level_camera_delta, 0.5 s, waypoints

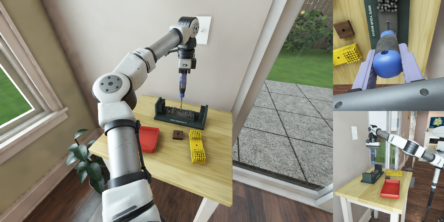R 79 291 574, 1 100 1, 13 -1 99, 32. Base. Head -14 38. Camera 503, 0 62 78, 100 0 0

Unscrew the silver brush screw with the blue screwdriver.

R499503503499366500491 B500500500 E501500
